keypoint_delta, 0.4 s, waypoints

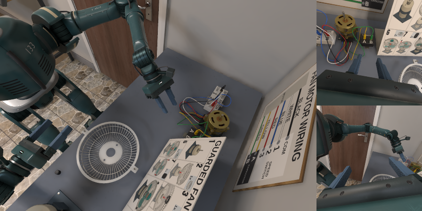R -308 501 213, 43 7 90, 83 -41 -36, 110. L 65 556 330, 48 72 -50, -71 -2 -71, 43. Base. Camera 687, 3 86 51, 100 -4 0

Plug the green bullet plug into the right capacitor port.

R500500500 L483445516455535520480535544 B500500500
